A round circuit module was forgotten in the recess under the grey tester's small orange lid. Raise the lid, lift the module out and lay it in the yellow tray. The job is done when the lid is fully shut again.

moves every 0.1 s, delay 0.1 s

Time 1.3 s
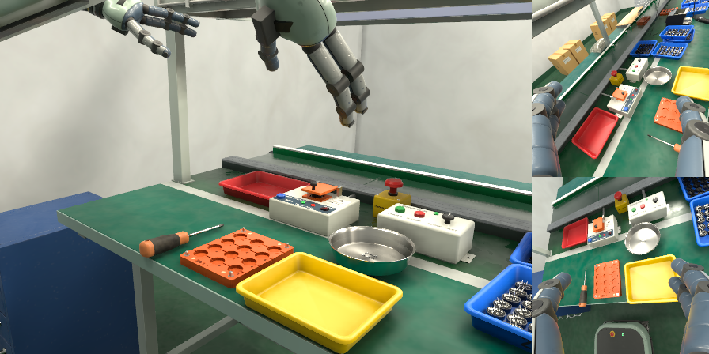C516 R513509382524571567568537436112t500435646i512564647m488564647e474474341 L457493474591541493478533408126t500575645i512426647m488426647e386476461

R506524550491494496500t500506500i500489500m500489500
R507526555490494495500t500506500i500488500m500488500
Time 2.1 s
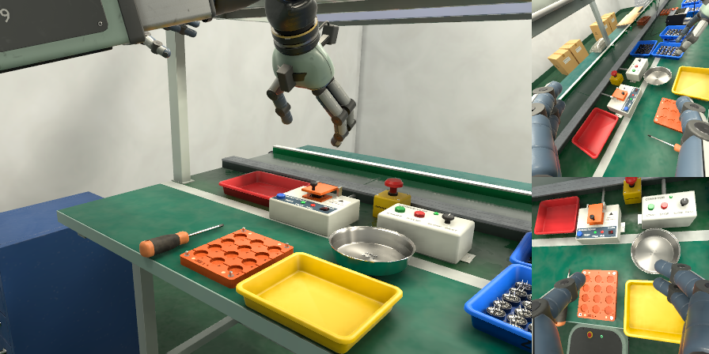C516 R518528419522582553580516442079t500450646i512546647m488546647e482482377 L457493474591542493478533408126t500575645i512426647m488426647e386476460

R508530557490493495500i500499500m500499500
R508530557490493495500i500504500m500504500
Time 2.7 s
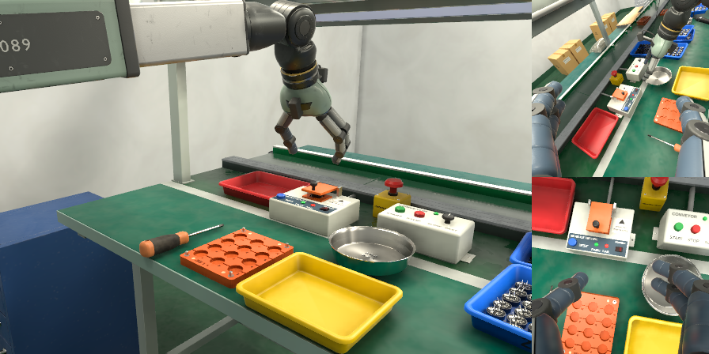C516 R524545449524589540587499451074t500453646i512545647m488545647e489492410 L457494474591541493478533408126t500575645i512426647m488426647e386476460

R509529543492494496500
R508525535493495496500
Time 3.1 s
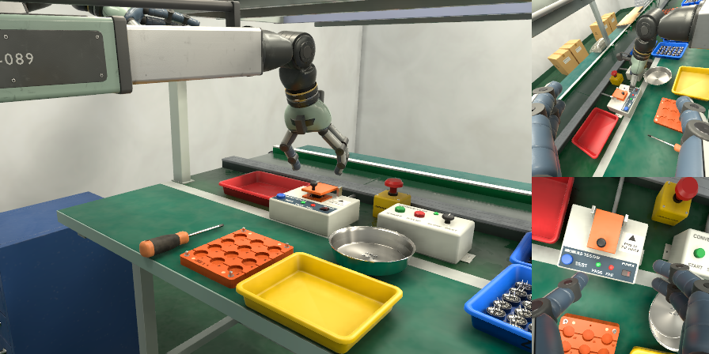C516 R527556465525592532590490458075t500453646i512545647m488545647e493500428 L457494475591541493478533408126t500575645i512426647m488426647e386476460

R504509509498499499500
hold
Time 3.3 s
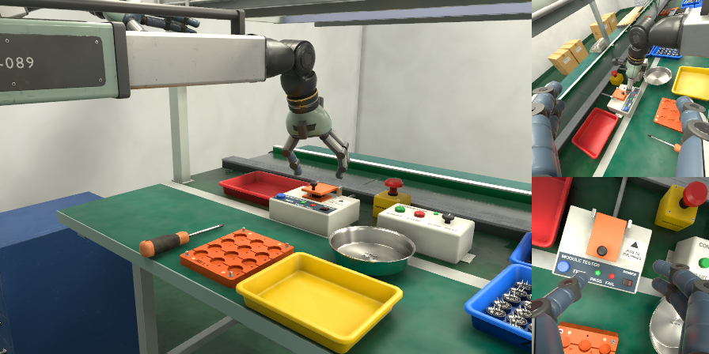C516 R528559468526592530591488460075t500453646i512545647m488545647e495502433 L457494475591541493478533408126t500575645i512426647m488426647e386476461

hold
hold
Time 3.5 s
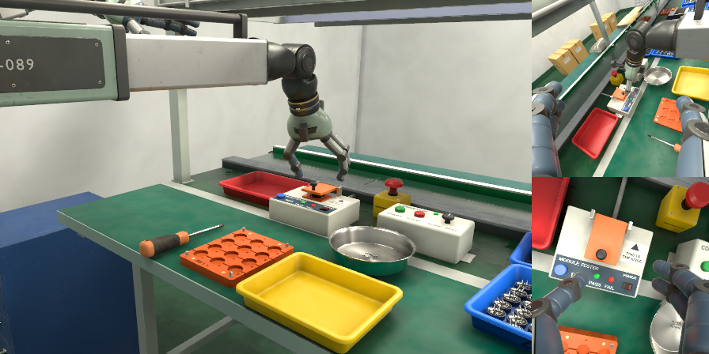C516 R529560469526592529591487460075t500453646i512545647m488545647e495503434 L457494475591541493478533408126t500575645i512426647m488426647e386476461

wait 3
R500498499
hold
hold
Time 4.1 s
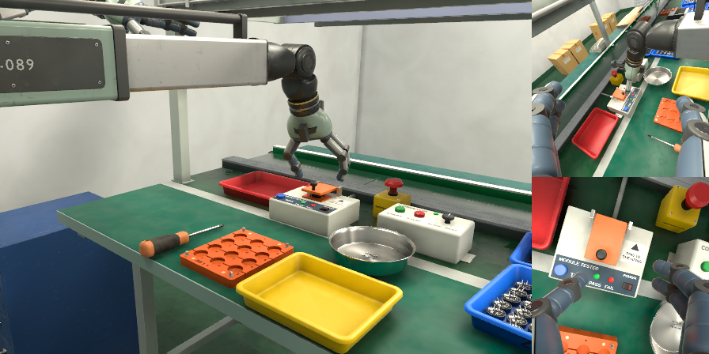C516 R529560469526592529591487460075t500453646i512545647m488545647e495503434 L457494475591541493478533408126t500575645i512426647m488426647e386476461

hold
R500505500
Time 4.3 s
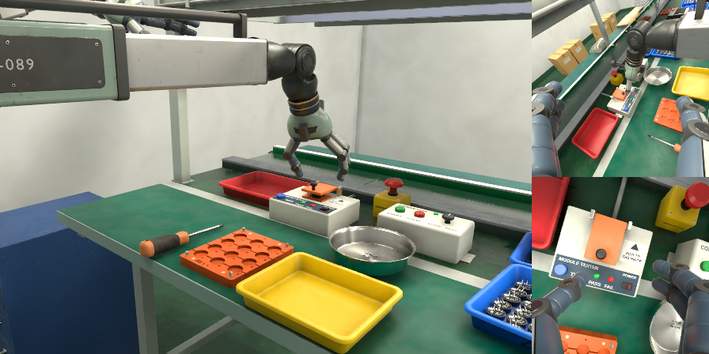C516 R529560469526592529591487460075t500453646i512545647m488545647e495503434 L457494475591541493478533408126t500575645i512426647m488426647e386476461

R500511501
R501520502
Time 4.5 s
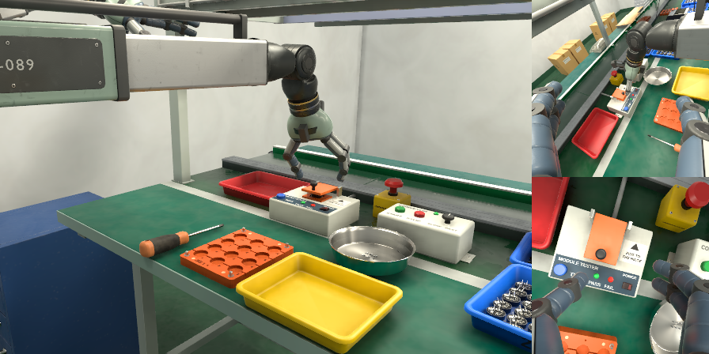C516 R529561469526592529591487460075t500453646i512545647m488545647e495503434 L457494474591541493478533408126t500575645i512426647m488426647e386476461

R502524504
R505524506
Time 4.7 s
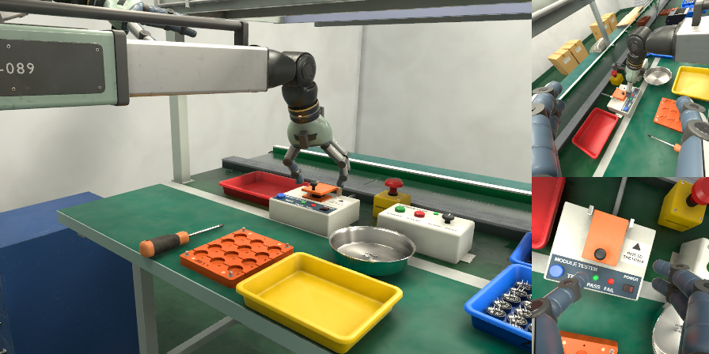C516 R529565469526592529591487460075t500453646i512545647m488545647e495506434 L457494474591541493478533408126t500575645i512426647m488426647e386476461

R507520508
R507513508
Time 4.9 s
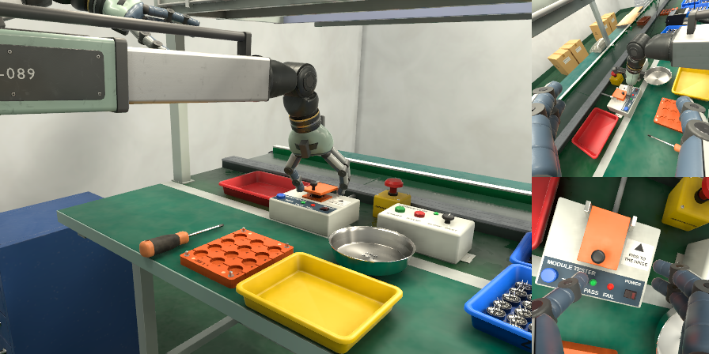C516 R530569471526592529591487460075t500453646i512545647m488545647e496510435 L457494475591541493478533408126t500575645i512426647m488426647e386476461

R506506508
R504499505501500499500
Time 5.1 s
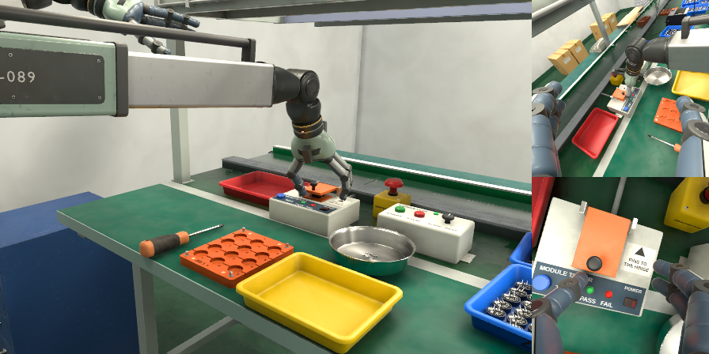C516 R532571472526592529591487460075t500453646i512545647m488545647e498513437 L457494475591541493478533408126t500575645i512426647m488426647e386476461

R502493502
R501487501502500498500
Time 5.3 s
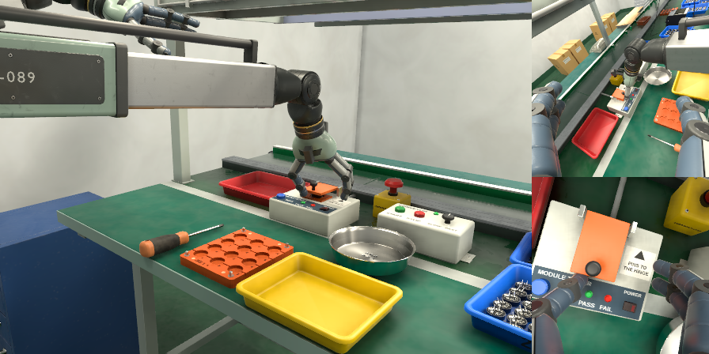C516 R532571473526592529591487460076t500453646i512545647m488545647e498513438 L457493474591541493478533408126t500575645i512426647m488426647e386476461

R502481503503500498500
R504476505504500497500t500502500
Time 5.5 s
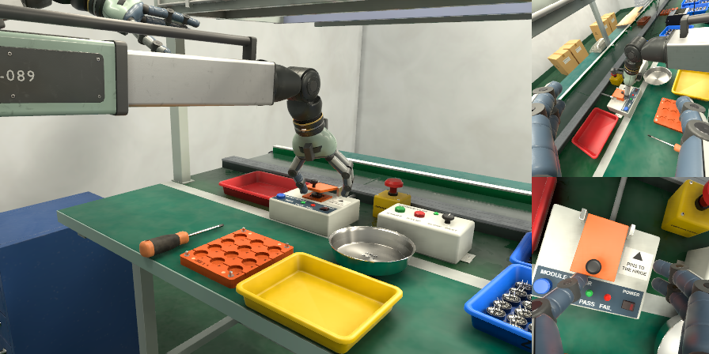C516 R532569473527591530591486460076t500452646i512545647m488545647e498512437 L457493474591541493478533408126t500575645i512426647m488426647e386476461

R507473508504501497500t500502499
R510472512504501496500
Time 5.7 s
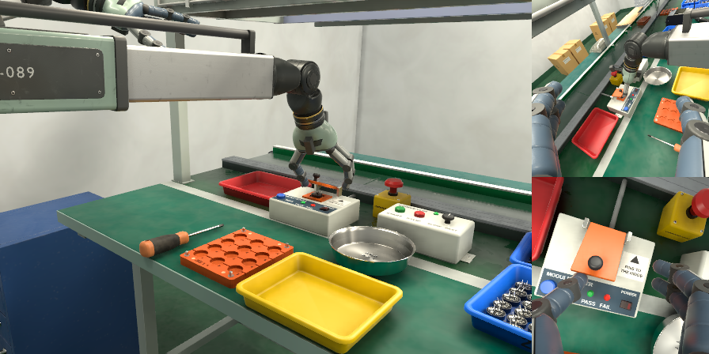C516 R533565474528590532591486460075t500453646i512545647m488545647e498509437 L457493474591541493478533408126t500575645i512426647m488426647e386476461

R513473516505501496500
R516478518505500495500t500501500
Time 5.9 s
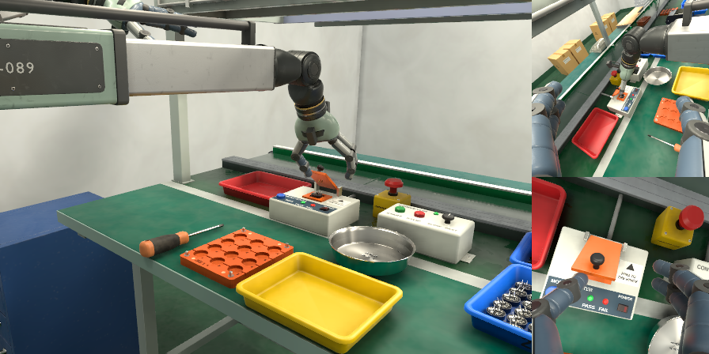C516 R535560476530589534590485459075t500454645i512545647m488545647e498506437 L457494475591541493478533408126t500575645i512426647m488426647e386476461

R517482519505500496500
R514488516504500496500
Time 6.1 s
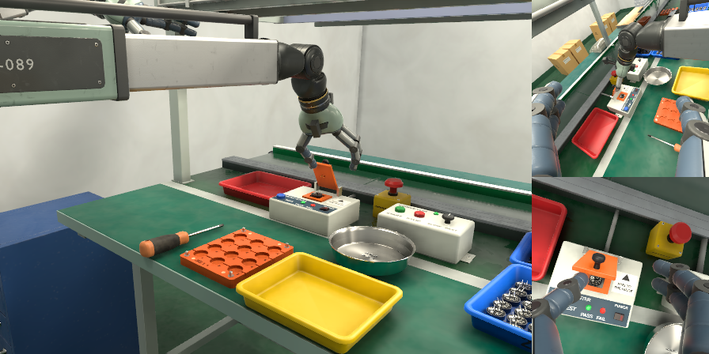C516 R538556479533587537590484459074t500454645i512545647m488545647e499503439 L457494475591541493478533408126t500575645i512426647m488426647e386476461

R511492512
R506496507
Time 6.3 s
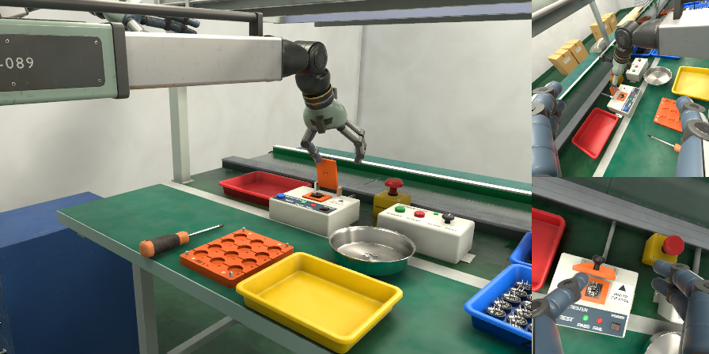C516 R541554482535585539589483459074t500454645i512545647m488545647e501502441 L457494475591541493478533408126t500575645i512426647m488426647e386476461

Rt500499501
hold
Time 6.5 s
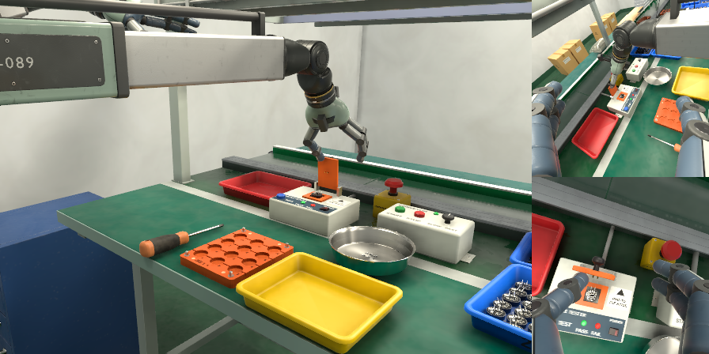C516 R542554483535585539589482458074t500454645i512545647m488545647e502502442 L457494475591541493478533408126t500575645i512426647m488426647e386476461

hold
hold
R495500495t500504497i500494494m500494494
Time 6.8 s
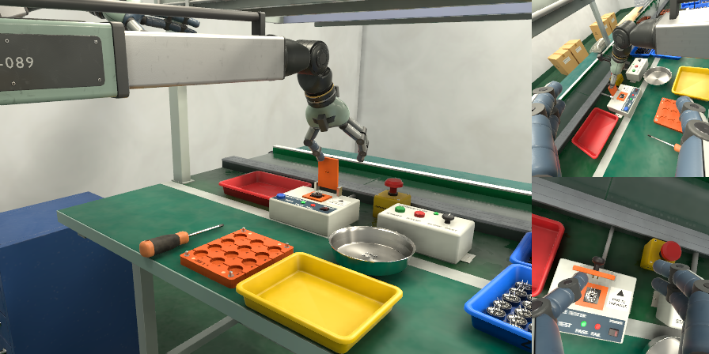C516 R542554484535585540589482458075t500453646i512545647m488545647e502502442 L457494475591541493478533408126t500575645i512426647m488426647e386476461

R491501491t500509492i500488486m500488486
R486504488t500512485i500488485m500488485
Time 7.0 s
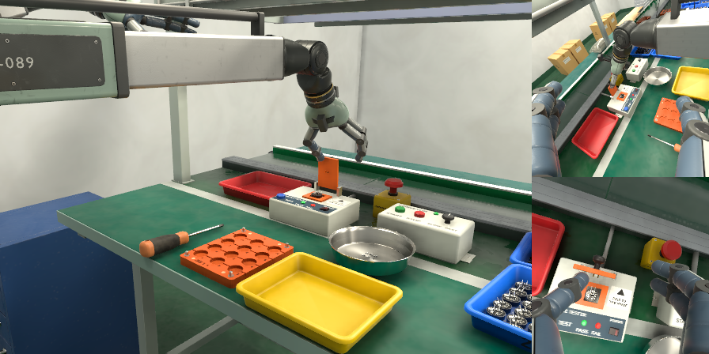C516 R541554483535585540589482458068t500456644i512541643m488541643e502502442 L457494475591541493478533408126t500575645i512426647m488426647e386476461

R483507488t500512487i500490490m500490490
R482511491498500501500t500508492i500490496m500490496
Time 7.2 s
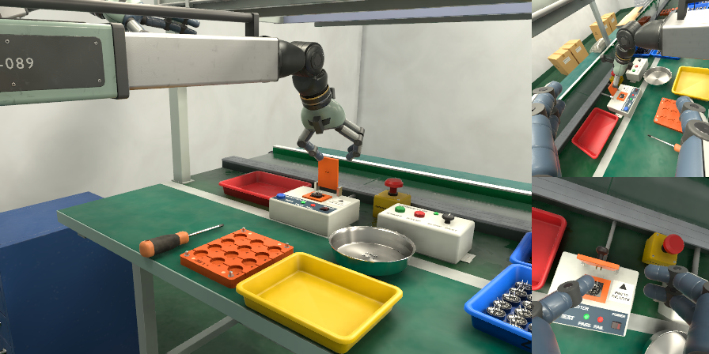C516 R538555481535585540589482458050t500465635i512532633m488532633e500502440 L457494475591541493478533408126t500575645i512426647m488426647e386476461

R483514494497501503500i500492499m500492499
R485517499496501504500t500503499
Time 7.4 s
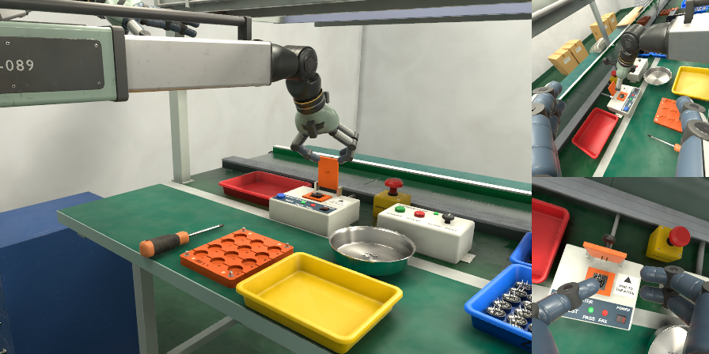C516 R536556479535585539589482458041t500470631i512528631m488528631e497504438 L457494475591541493478533408126t500575645i512426647m488426647e386476461

R487519502497501504500t500505500
R489521504496501503500t500498502i500498500m500498500
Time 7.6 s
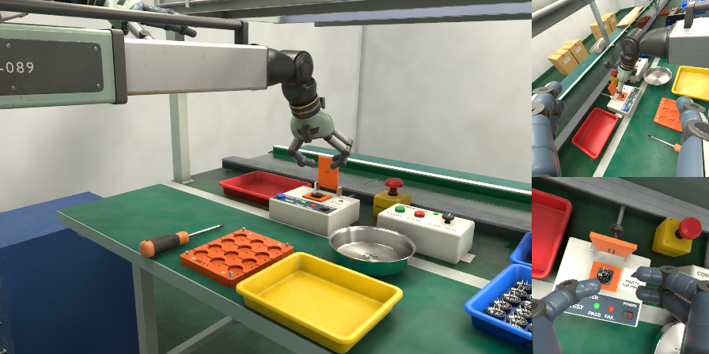C516 R533559479534587537589483458036t500471629i512524631m488524631e495506438 L457494475591541493478533408126t500575645i512426647m488426647e386476461

R492522505496501503500t500503499i500496499m500496499
R494521507496501503500t500502499i500499500m500499500
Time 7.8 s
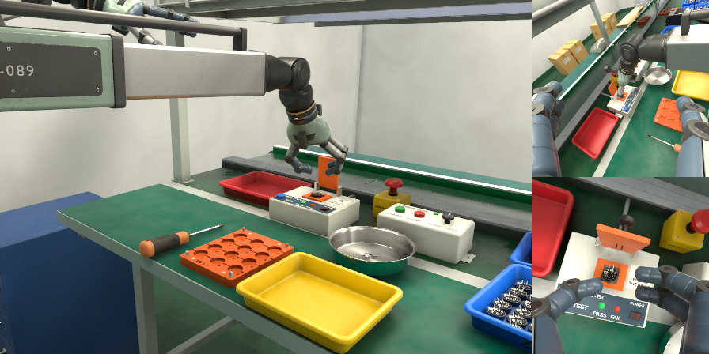C516 R531563479532588535589484458033t500473630i512523631m488523631e494508440 L457494475591541493478533408126t500575645i512426647m488426647e386476461

R497520507497501503500t500507497i500497499m500497499
R498519506t500502500i500502500m500502500
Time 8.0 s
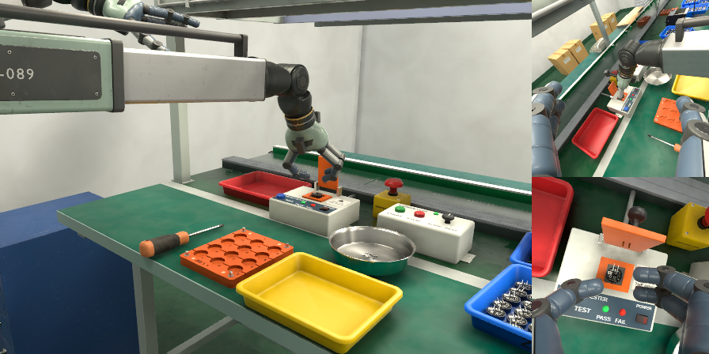C516 R530568481530590532589485458029t500475629i512521630m488521630e494511442 L457494475591541493478533408126t500575645i512426647m488426647e386476461

R500517505498500502500t500501501
R500514504499500501500
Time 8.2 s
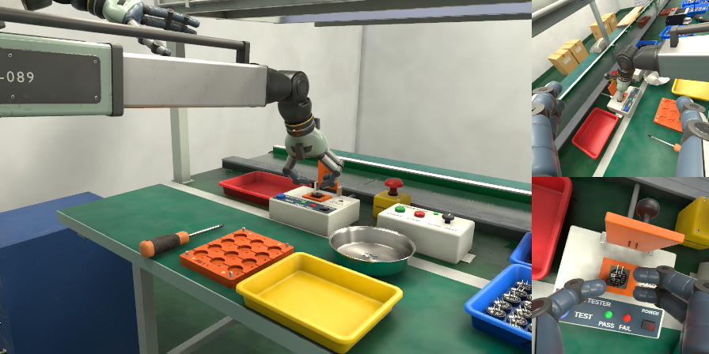C516 R529572482529591531589486457027t500477629i512521630m488521630e495514444 L457494475591541493478533408126t500575645i512426647m488426647e386476461

R501512503
R501509502
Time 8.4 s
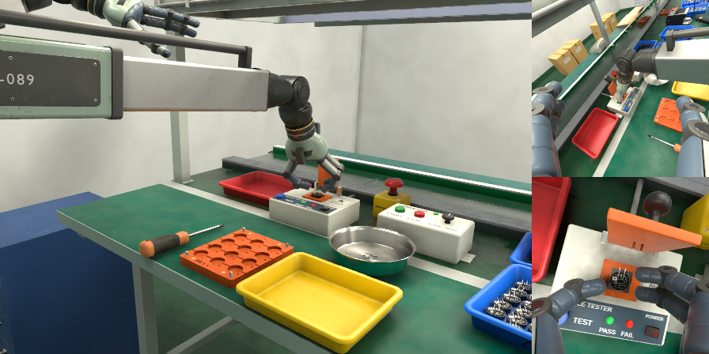C516 R530574483528591530590486458029t500477630i512522630m488522630e495516446 L457494475591541493478533408126t500575645i512426647m488426647e386476461

R501506502
R501503501
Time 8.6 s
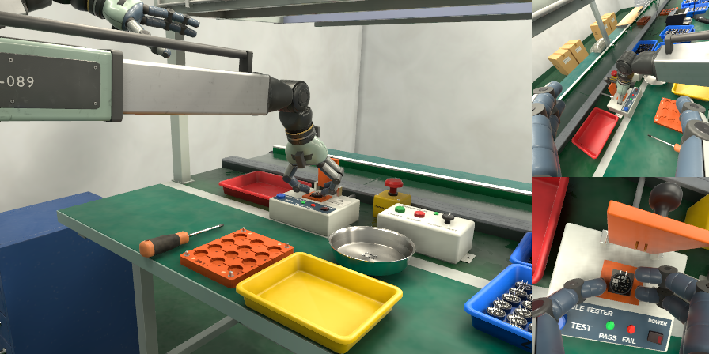C516 R530576483528591530590486458029t500477630i512523630m488523630e496518446 L457494475591541493478533408126t500575645i512426647m488426647e386476461

hold
hold
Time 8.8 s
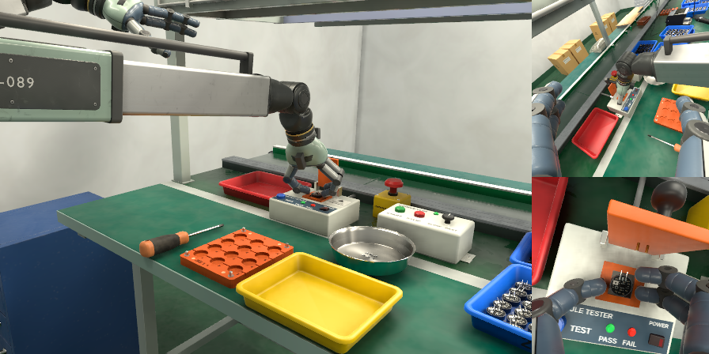C516 R530577483528591530590486458029t500477629i512523630m488523630e496518447 L457493475591541493478533408126t500575645i512426647m488426647e386476461

R500499500t500505500i500496500m500496500
hold
Ri500495500m500495500
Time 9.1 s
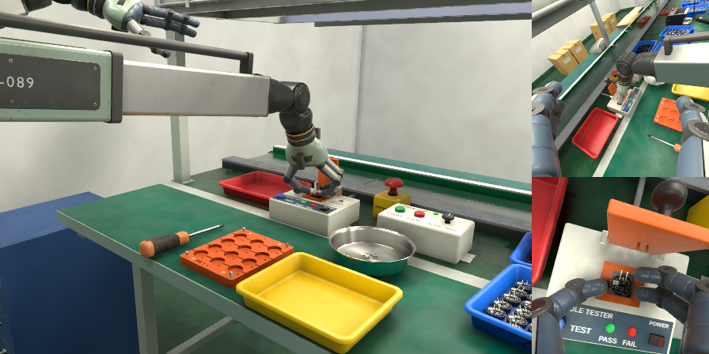C516 R530577483528591530590486458025t500479629i512521630m488521630e496518446 L457494475591541493478533408126t500575645i512426647m488426647e386476461

Rt500503500i500496500m500496500
Ri500496500m500496500
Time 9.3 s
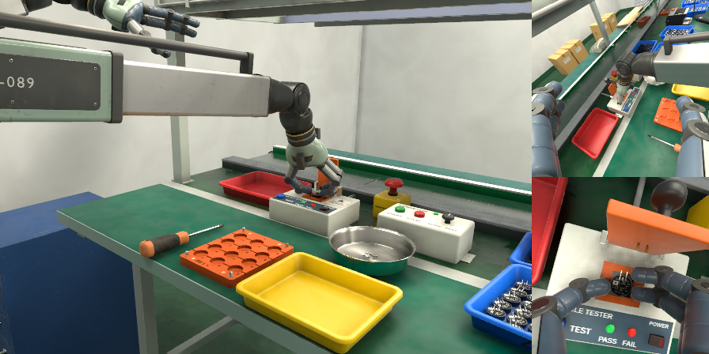C516 R530577483528591530590486458020t500481629i512518630m488518630e496518447 L457494475591541493478533408126t500575645i512426647m488426647e386476461

Rt500503500i500496500m500498500
Rt500498500i500496501m500501500
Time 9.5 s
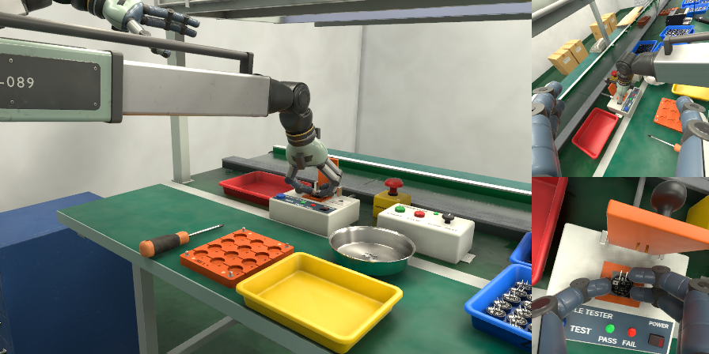C516 R530577483528591530590486458018t500482630i512516630m488517631e496518447 L457494475591541493478533408126t500575645i512426647m488426647e386476461

Ri500496501
R500497500t500500499i500501500m500499499
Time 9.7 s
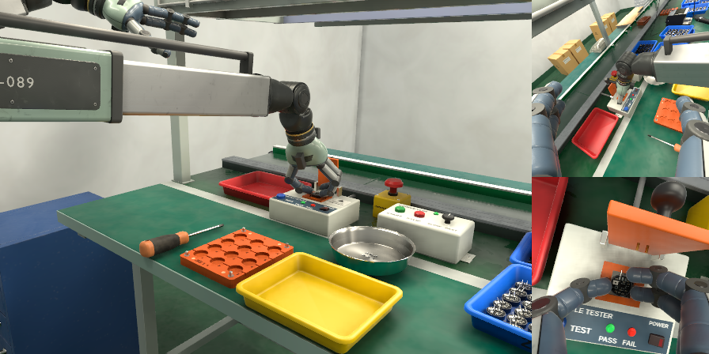C516 R530577483528591530590486458017t500482630i512514631m488518631e496518447 L457494475591541493478533408126t500575645i512426647m488426647e386476461

R500493499t500504499i500499499m500497499
R499488498t500505500i500497500m500495500
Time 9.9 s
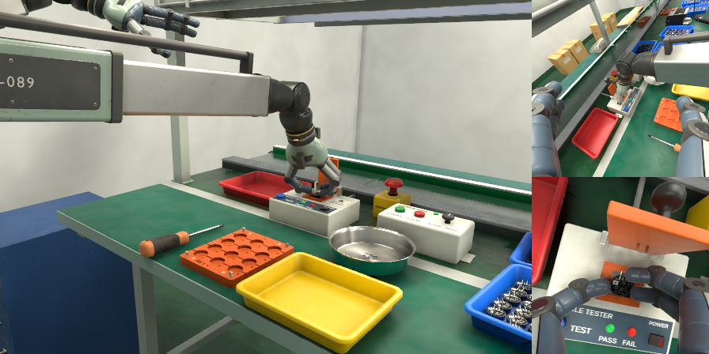C516 R530576483528591530590486458017t500481629i512513631m488518630e496518447 L457494475591541493478533408126t500575645i512426647m488426647e386476461

R498484497t500505500
R495482495t500504500m500496500
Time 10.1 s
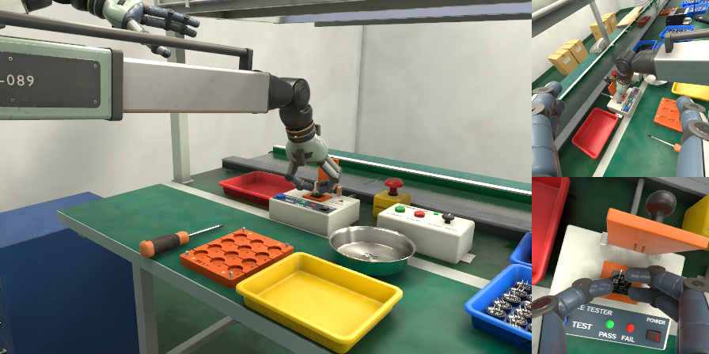C516 R530574483528591530590486458011t500485629i512512631m488515630e496517446 L457494475591541493478533408126t500575645i512426647m488426647e386476461

R494482493t500499500m500499500
R495487494t500502498i500497498m500498499
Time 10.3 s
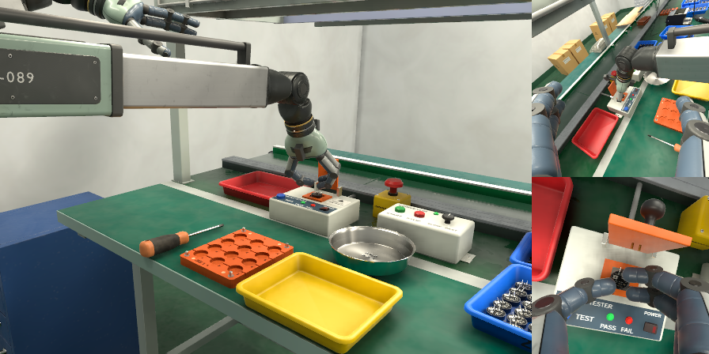C516 R529571482528591530590486458007t500487629i512510631m488513630e495514446 L457494475591541493478533408126t500575645i512426647m488426647e386476461

Rt500502500i500500499m500497500
Rt500502499i500499499m500499499
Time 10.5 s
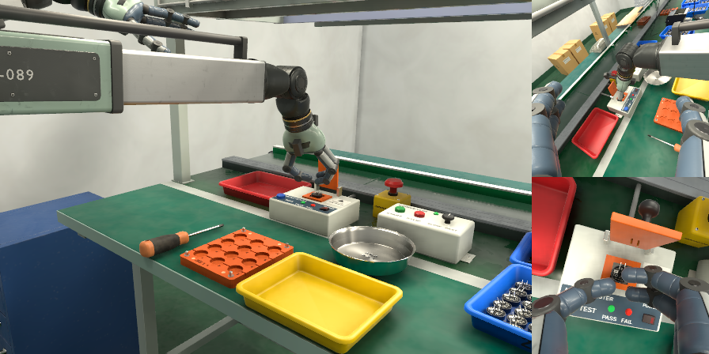C516 R528569481528591530590486458007t500487629i512509631m488512630e494512444 L457494475591541493478533408126t500575645i512426647m488426647e386476461

Rt500503499i500497499m500497499
Rt500500501i500500501m500499500
Rt500501500i500499500
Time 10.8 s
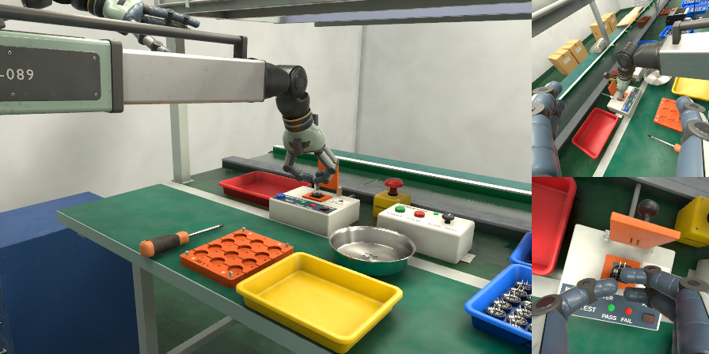C516 R528569481528591530590486458002t500489628i512508629m488510629e494511444 L457494475591541493478533408126t500575645i512426647m488426647e386476461

R500501502t500497501i500504501m500503501
R502504503t500492501i500510501m500508501
R502508505t500488501i500514501m500512501
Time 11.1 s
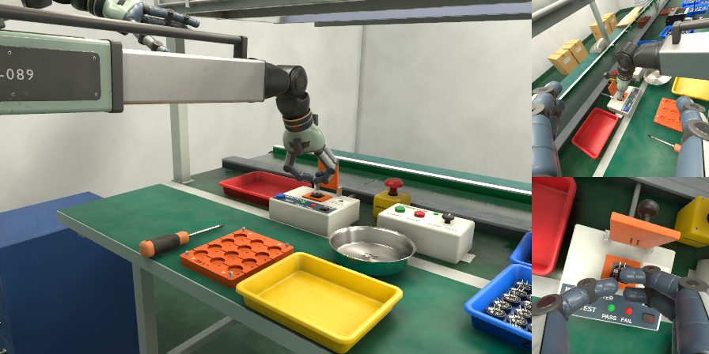C516 R528569481528591530590486458003t500489629i512508630m488510630e494512444 L457494475591541493478533408126t500575645i512426647m488426647e386476461

R503510504i500511500
R502510504t500494500
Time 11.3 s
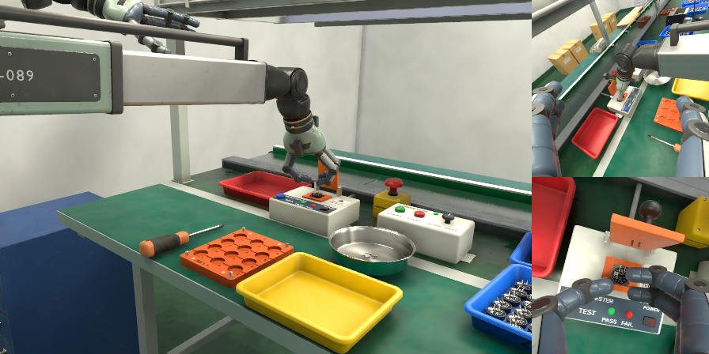C516 R528570482528591530590486458013t500484629i512514631m488515630e494513445 L457494475591541493478533408126t500575645i512426647m488426647e386476461

R502509502
R501508502t500499500
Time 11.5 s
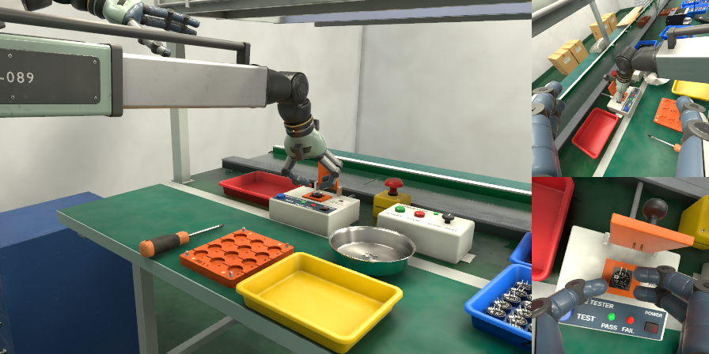C516 R529572483528591530590486458027t500477629i512521631m488521631e495514446 L457494475591541493478533408126t500575645i512426647m488426647e386476461

R501508501
R501507501
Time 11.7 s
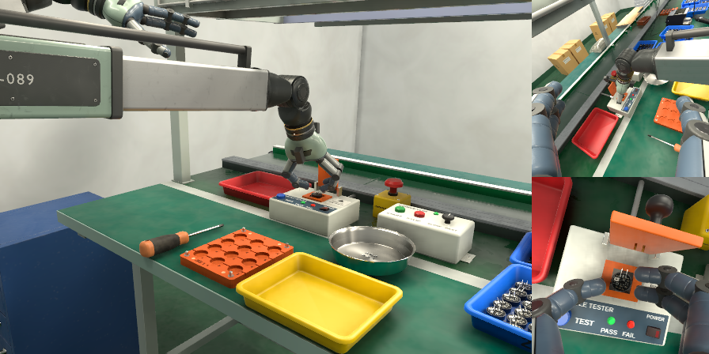C516 R529574483528591530590486458029t500476629i512522631m488522631e495516446 L457494475591541493478533408126t500575645i512426647m488426647e386476461

R501506501
R500504501
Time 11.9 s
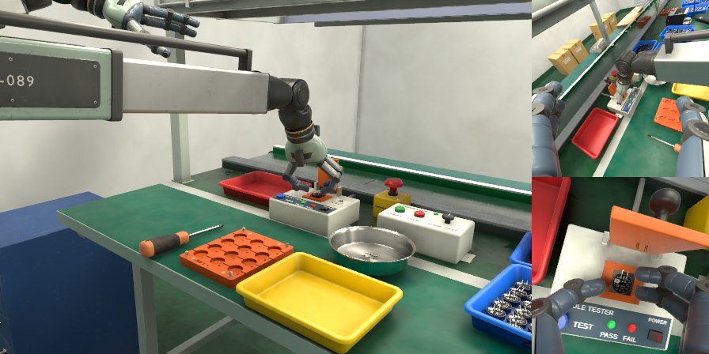C516 R530576483528591530590486458029t500476629i512522631m488522631e495517446 L457494475591541493478533408126t500575645i512426647m488426647e386476461

R500503500
hold
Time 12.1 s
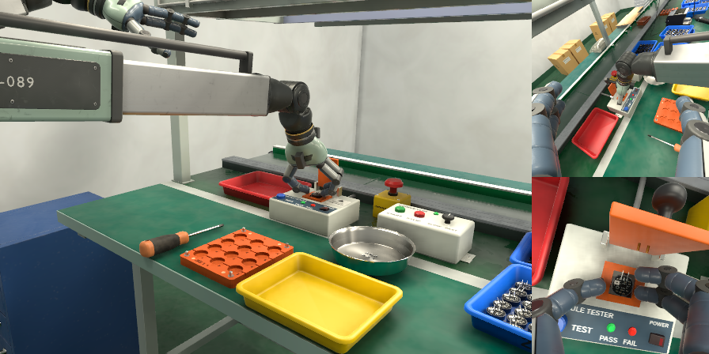C516 R530577483528591530590486458029t500476629i512522631m488522631e496518447 L457494475591541493478533408126t500575645i512426647m488426647e386476461

hold
R500500500t500505500i500495500m500495500
R500499500
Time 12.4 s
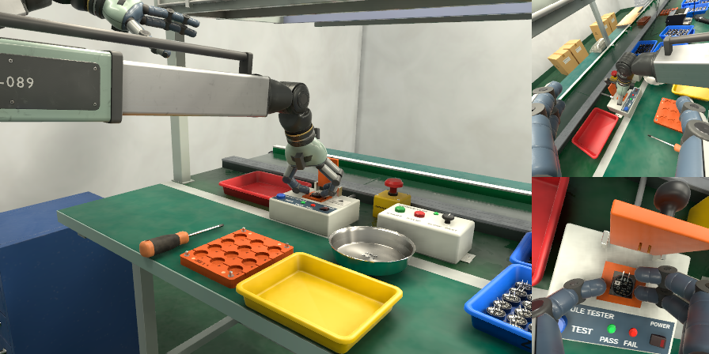C516 R530577483528591530590486458029t500477629i512522631m488522631e496518447 L457493475591541493478533408126t500575645i512426647m488426647e386476461

Ri500495500m500495500
Rt500503500i500495500m500495500
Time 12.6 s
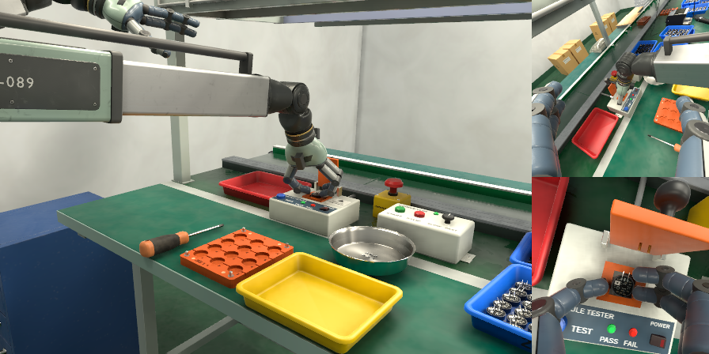C516 R530577483528591530590486458022t500480629i512519631m488519631e496518447 L457494475591541493478533408126t500575645i512426647m488426647e386476461

R500500500i500495500m500500499
Rt500503500i500495500m500500499
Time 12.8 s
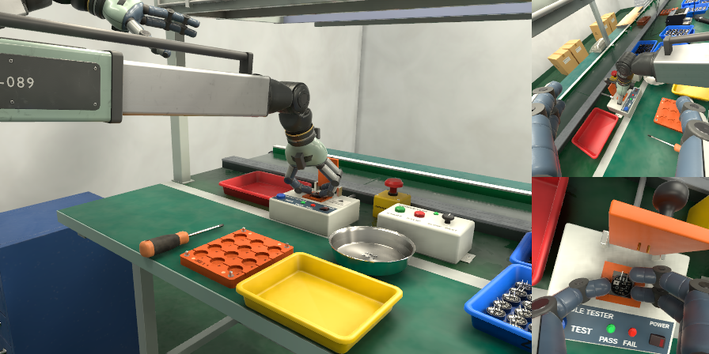C516 R530577483528591530589486458019t500482629i512517631m488518631e496518447 L457494474591541493478533408126t500575645i512426647m488426647e386476461

Rt500503500i500495500
Rt500499500i500500499
